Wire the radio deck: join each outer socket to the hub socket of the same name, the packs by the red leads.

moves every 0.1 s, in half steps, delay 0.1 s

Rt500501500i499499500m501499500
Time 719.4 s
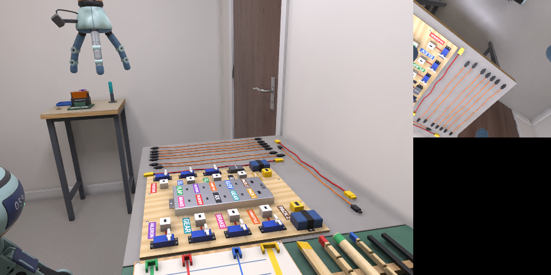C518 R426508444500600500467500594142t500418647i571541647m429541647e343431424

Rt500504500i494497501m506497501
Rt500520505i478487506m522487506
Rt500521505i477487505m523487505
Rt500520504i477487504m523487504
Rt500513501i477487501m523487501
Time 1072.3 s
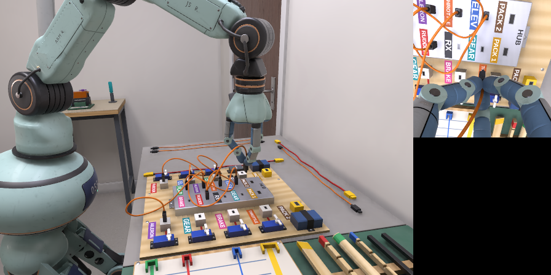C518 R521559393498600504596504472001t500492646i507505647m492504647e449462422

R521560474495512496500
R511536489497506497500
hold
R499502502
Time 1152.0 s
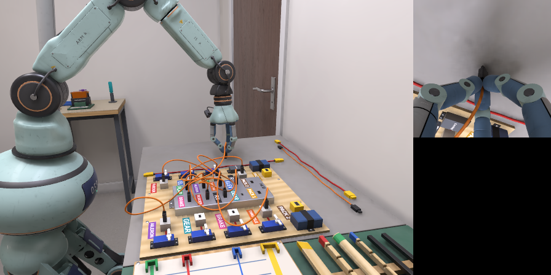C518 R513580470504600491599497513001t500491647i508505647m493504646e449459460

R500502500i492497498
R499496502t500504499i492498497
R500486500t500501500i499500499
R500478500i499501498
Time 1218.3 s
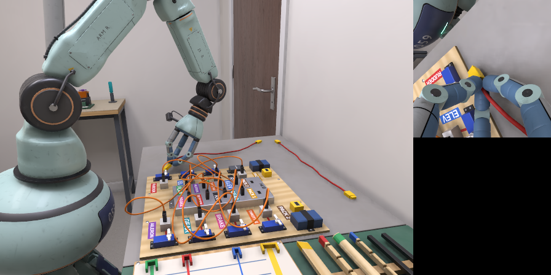C518 R471579450451581470570558542003t500492647i508505648m491505647e464456439

R541412473504508480500
R555420464506510474500
R568432459508512469500
R578456452510514463500
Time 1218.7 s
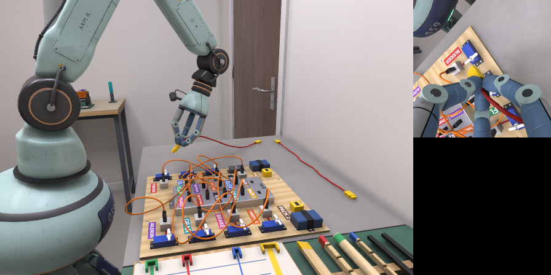C518 R480561444462589475579545541003t500492647i508505648m491505647e452444428

R584480446512516460500
R587494444514518460500
R589498445516518461500
R590506443516518459500
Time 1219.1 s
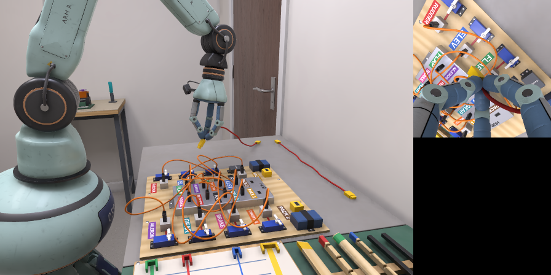C518 R499555433486598488593517533003t500492647i508505648m491505647e445439418

R588516443518518460500
R582536447519516463500
R572554456517514468500
R553562465512512477500
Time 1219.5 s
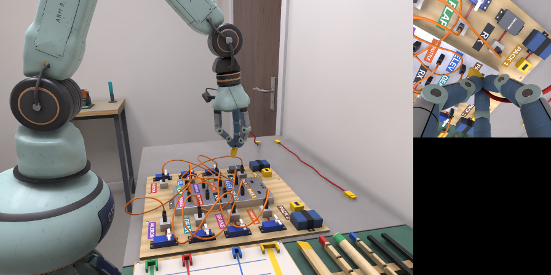C518 R518559422513599502597487520003t500492647i508505648m491505647e446439413

R529558477506508485500
R513538490
hold
hold
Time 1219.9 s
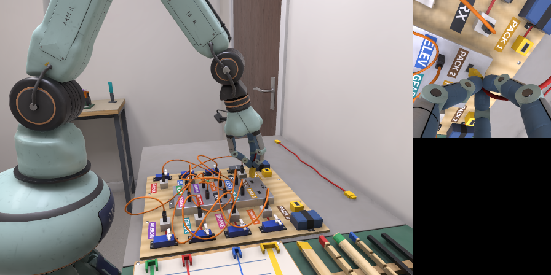C518 R527570417525597508596475513003t500492647i508504648m491505647e455443411

hold
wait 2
R499500502
hold
R499500502
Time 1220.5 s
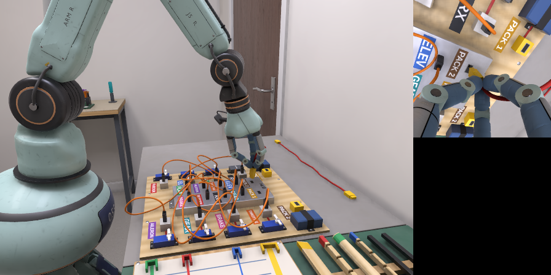C518 R526570417525597507596474513003t500492647i508504648m491505647e455443411

hold
hold
hold
R500500500504518501500
R501500498505534504500
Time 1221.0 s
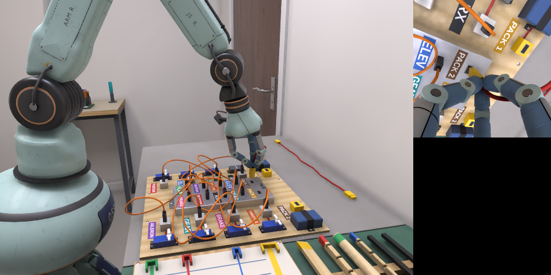C518 R526570417525597507596474512003t500492647i508504648m491505647e455443412

R501500498507536505500
R501500498505534504500
R501500498503520503500
hold
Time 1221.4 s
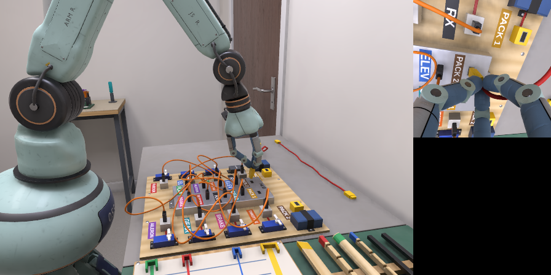C518 R526570417523597505597478486003t500492647i509504648m491505647e455444412

hold
hold
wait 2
R500498500
hold
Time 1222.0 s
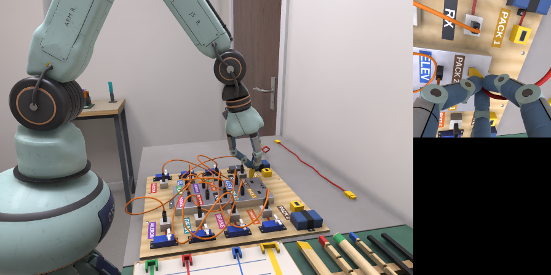C518 R526570417523597505597478485003t500492647i509504648m491505647e456444412

hold
hold
R501508496501500498500
R503514493
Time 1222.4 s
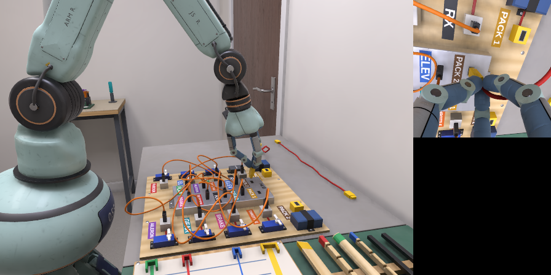C518 R527570417523597505596478485003t500492647i509504648m491505647e456444412

hold
R501502498
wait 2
R499500502
hold
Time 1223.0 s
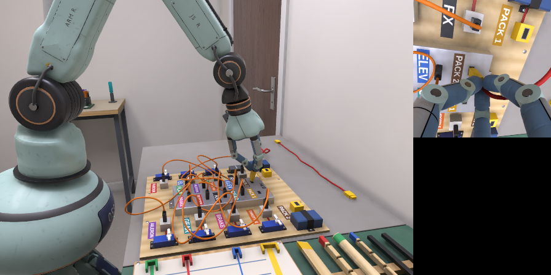C518 R527571416523597505596478485003t500492647i509504648m491505647e457444411

R500504500
R501506498
R503508497
R504508495
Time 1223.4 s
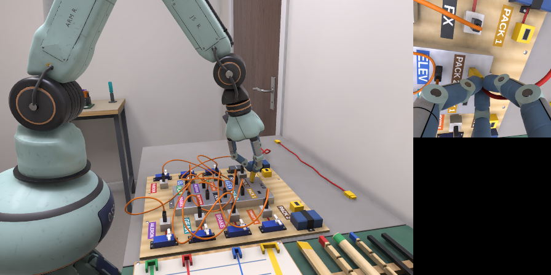C518 R527572416523597505596478485003t500492647i509504648m491505647e457445412

Rt500500499
hold
Rt500500499
hold
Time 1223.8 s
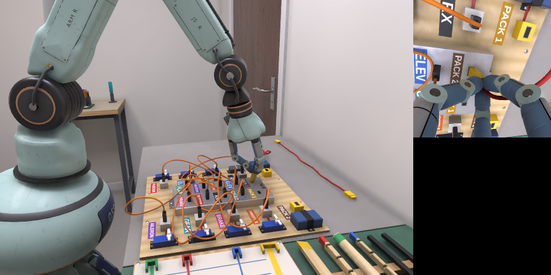C518 R527573415523597505596478485003t500492646i508505648m491506647e458445411

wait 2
Rt500501501
R498504499500498500500
R498504499501498503500
R497504501498500514500t500500501
R497504503494500526500
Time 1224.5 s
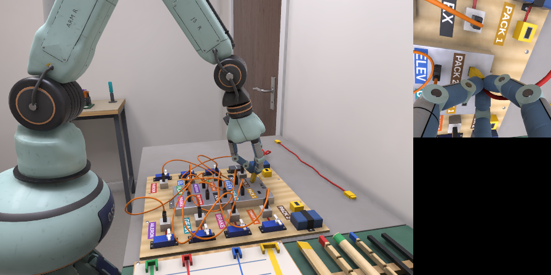C518 R527573415523597506597478486002t500493647i509505648m491506647e458445411

R497504503492500531500t500498501
R496504500493500529500t500497500m502497499
R496510500494500519500t500498499m504495499
R496514500t500500499i497499498m505494498
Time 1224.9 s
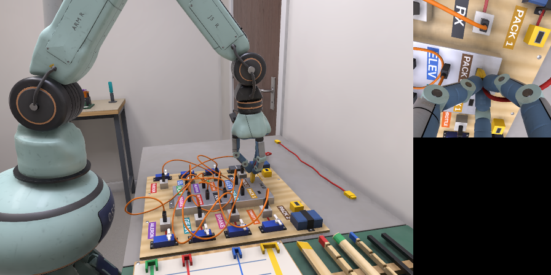C518 R526573415504600501599496486003t500491648i509505648m492506647e463449412

R496518500i495499497m505494499
R496520500501498503500i493499496m505497500
R497516501501490503500i491499496m504498501
R497510503501482503500i489498494m500502502
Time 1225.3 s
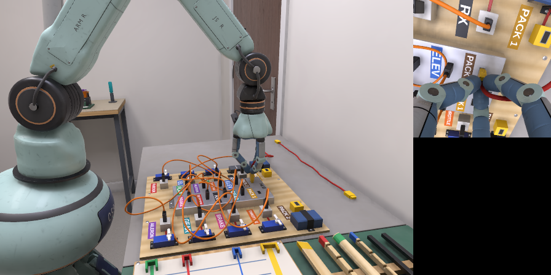C518 R526573415501600500599499487002t500490647i509504647m494502645e465450413

R497504501499478502500t500503499i490497495m493507505
R498504499500480500500i496497498m487511506
R501506498500504500500i499497500m484513507
R503506499500532500500m485514506
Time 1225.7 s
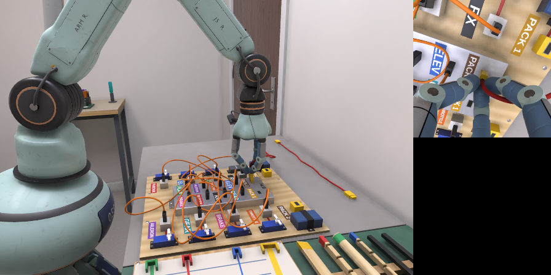C518 R526574416501600500600499501000t500489648i506507647m497501645e465450413

R500506500499544502500i500497500m484515507
R499508502502540501500m484514506
R499510502500508500500i499497499m492507504
R496508499499478502500i500497499m506493498
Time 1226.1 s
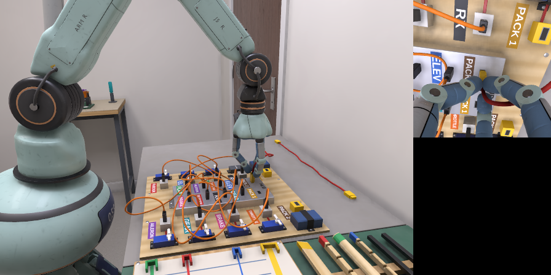C518 R526574416501600500597500475010t500492647i507505647m482514651e465450413

R497512497499478502500m512489496
R498518495500490500500m511490495
R497524497m509493496
R497530497t500502499i498499501m513490492
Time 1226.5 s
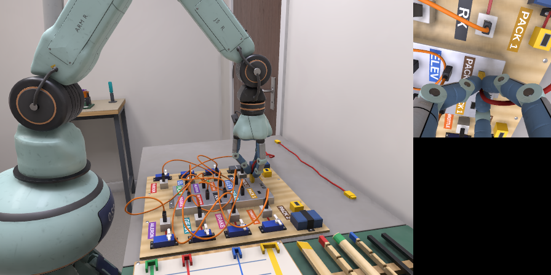C518 R526574416501600500599499487006t500491647i508503645m487509650e465450413

R497532497t500503499i496499502m518487489
R495528496t500504499i493499501m519487488
R494526498t500506499i490499500m519488488
R494524498t500508498i490501500m519490488
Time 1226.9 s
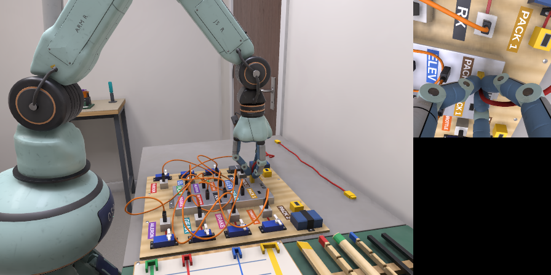C518 R526575416502600501599498487003t500490647i508502646m490504647e466450413

R494516498
R494510498
Rt500501498i500502499m504499499
Rt500502496i502504498m507498498
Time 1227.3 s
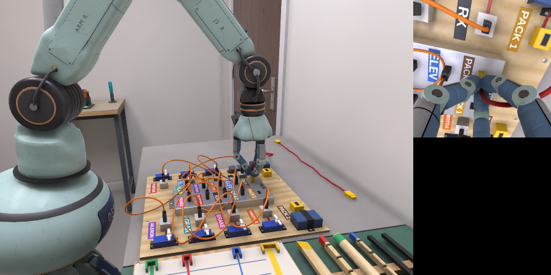C518 R526574416501600501599499487002t500491648i507503648m490505648e465450413

Rt500503494i505507499m510497496
Rt500502498i502506498m511496496
Rt500501500i499502498m511494495
R499508504t500493502i504501500m502500498
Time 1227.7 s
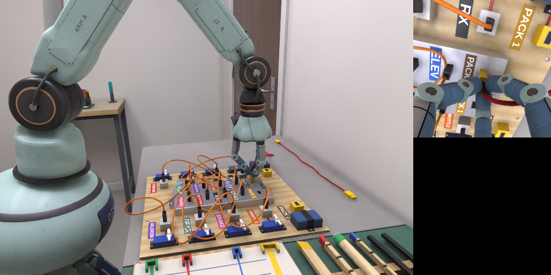C518 R526575415501600500599499487004t500491645i510508646m493506647e465450412

Ri504500501m496503498
Ri504500501m491506499
Rm491505499
Rm487507502
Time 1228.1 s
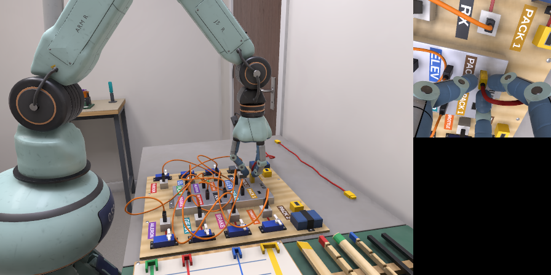C518 R526575415501600500599499487012t500485647i513508646m491507644e466450413

R500502500m493503503
Ri500499500m500499502
Rm505496501
hold
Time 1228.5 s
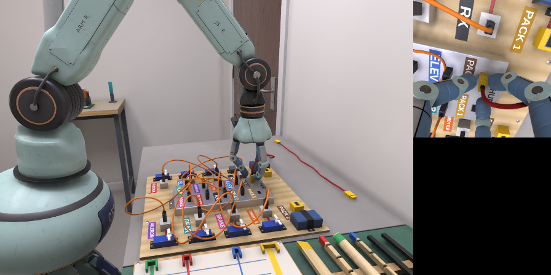C518 R526576415500600500599500487020t500484647i513508646m481512647e466451413

Rm504497499
hold
hold
R500488500m501499500
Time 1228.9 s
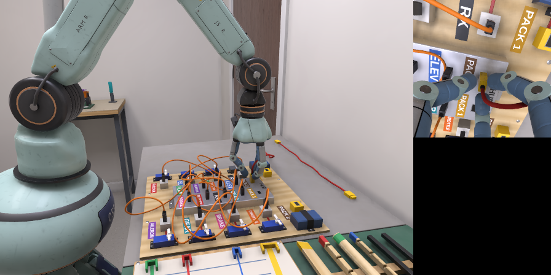C518 R526576415500600500599500487016t500484647i514508646m486509647e466451413

R499480502
R499484502
hold
hold
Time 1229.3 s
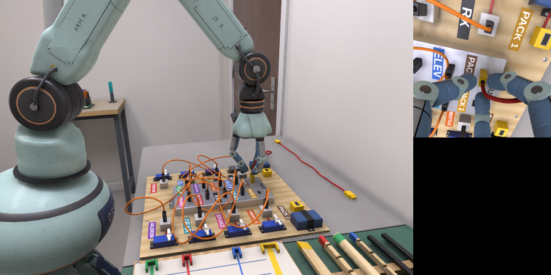C518 R526573416501600500599499487015t500484647i513507646m487508647e464449413

hold
Rt500508500i493497500m506496500
hold
Rt500506500i494497500
hold
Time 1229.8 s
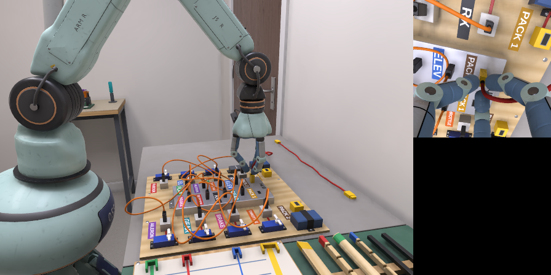C518 R526573416500600500599500487006t500490647i510506647m490506647e464449413

hold
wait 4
R500506500
R501512498
R501516498
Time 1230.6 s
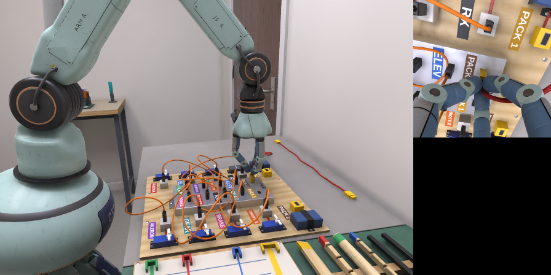C518 R526573415501600500599499487003t500491647i508505647m491505647e464449413

R500516500499498502500
R500508500499490502500
R500502500500482500500i497500500
R499502502500478500500
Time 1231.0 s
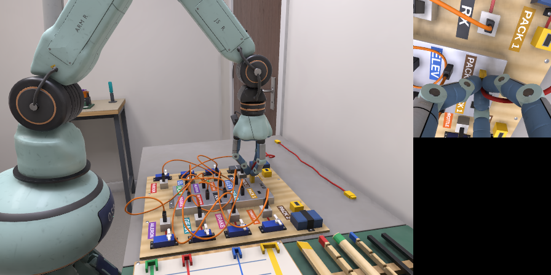C518 R526574415500600500599500490002t500491647i508504647m492504646e465450413

R499502502500482500500
R499502502500506500500i498499499
R497502501500532500500
R498504499500544500500i499499499
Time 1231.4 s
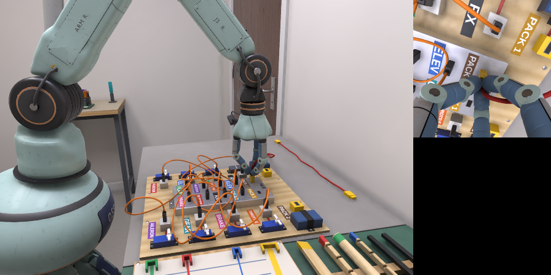C518 R526574415501600500600499497002t500491647i508505647m492504647e465450413

R500504500500540500500
R500504500502508501500
R499506502500476500500
R500510500500476500500
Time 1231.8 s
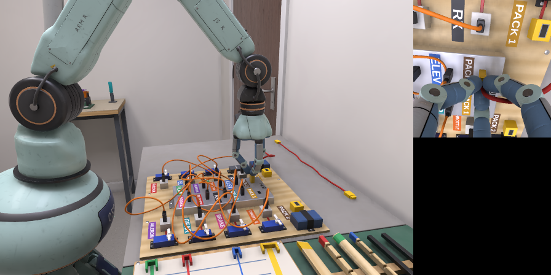C518 R526574415500600500597500476002t500491647i508505647m492504647e465450413

R500514500i497499499
R500522500i496498498
R497528501i494498497m501501501
R497530501i493498496m501502503
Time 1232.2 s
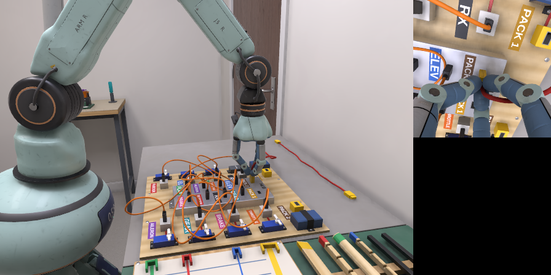C518 R526575415501600500599499487002t500490647i509504647m493503645e466450413

R497532501i491497496m503502503
R497530501t500503499i489497495m506502502
R497524503t500505498i487497495m506502502
R497516503
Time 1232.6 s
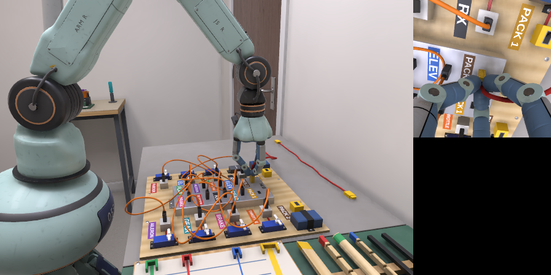C518 R526575415502600500599498487001t500490647i509504647m495502644e466450412

R497510503
R497510503t500502499i497499499m496503502
Ri495499497m493504503
R499510504i493498495m491506503
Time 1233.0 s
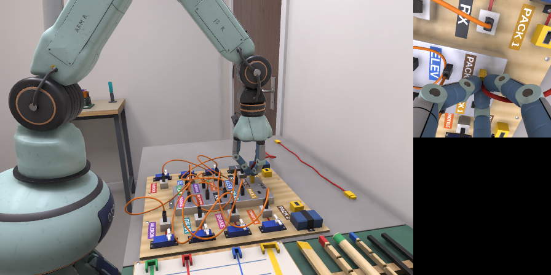C518 R526575415501600500599499487001t500491647i509505648m495503645e465450412

Ri492496494m490506504
Ri491494494m489507506
Ri490492494m493505506
R500500500
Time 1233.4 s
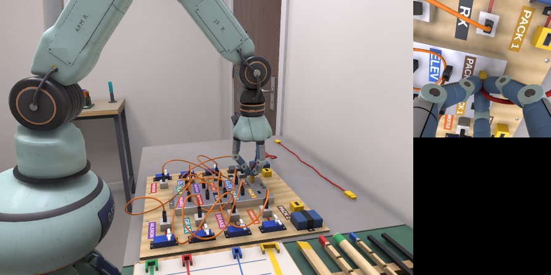C518 R526575415501600500599499487002t500491647i508506646m492504645e465450413

R499492502
R497486501
R500482500i501499501m505497498
R501478498i502500501m506496497
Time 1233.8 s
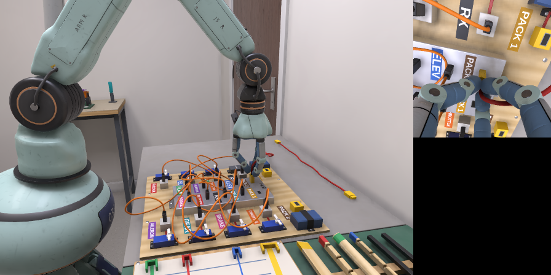C518 R526573416500600500599500487005t500491647i505503646m487508650e464450413

R501482498
R500490500m503498498
hold
hold
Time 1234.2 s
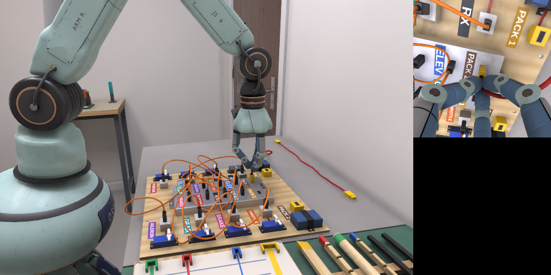C518 R526570415500600500599500487003t500491647i508504648m491506648e463448412

Rt500490500i503503499m497501499
Rt500487498
Rt500486499i503502499m498501499
Rt500481500
Rt500481501
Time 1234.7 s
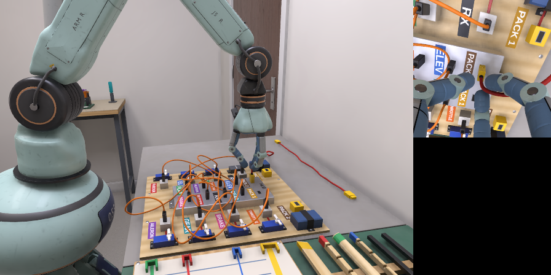C518 R526570415501600500599500487015t500480646i511506647m489506647e463448412

hold
hold
hold
Rt500499500
